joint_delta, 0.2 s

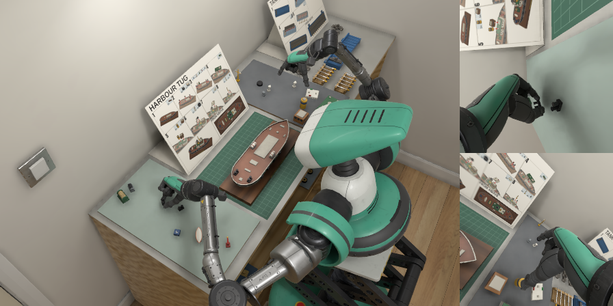R joints 66 74 1 122 81 -106 32, 468 -346 176, 1 1 -100, 100 -1 1, 72, tips 15 -12 123, 15 105 124, 6 44 74, -9 40 66, -21 39 60. L joints 107 75 -82 125 47 -64 6, 600 290 30, 42 52 -75, -78 63 1, 8, tips 16 -30 125, 15 -61 125, 7 -45 65, -10 -42 57, -22 -41 52. Torso joints 91. Base. Camera 26 771 1155, 35 -53 -77, -84 -55 0

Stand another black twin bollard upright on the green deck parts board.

R500500500500500500500499t500500500i500500501m500500501r500500500l500500500 L496500498502494502504492t501493499i501506499m500500500r500500499l500500500
